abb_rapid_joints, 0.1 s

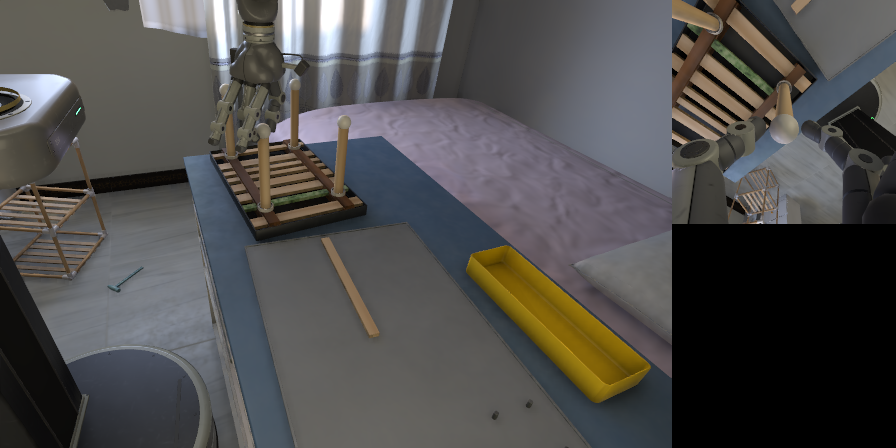R joints -22 22 -1 120 -11 45 137, 487 162 1023, 0 0 -100, -61 -79 0, 40, tips 0 -33 176, 30 124 157, 0 31 178, -30 124 157. Torso joints 852. Base. Camera 406 -676 1366, 25 78 -57, 96 -25 7
MoveAbsJ [-21.9,21.7,-1.2,119.7,-11.1,44.8,136.5], vmax, fine, tool0;
g_MoveTo 40.4;
Set_thumb [0.0,-33.1,176.0];
Set_index [30.3,124.3,156.8];
Set_middle [0.0,30.6,178.3];
Set_ring [-30.3,124.3,156.9];
Set_torso [852.0];
Set_base [0.0,0.0,0.0];

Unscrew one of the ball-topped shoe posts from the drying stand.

MoveAbsJ [-21.9,21.6,-1.1,119.6,-11.2,44.9,136.2], vmax, fine, tool0;
g_MoveTo 32.8;
Set_thumb [0.0,-28.1,176.0];
Set_index [30.3,124.3,156.7];
Set_middle [0.0,24.6,178.3];
Set_base [0.1,0.0,0.0];
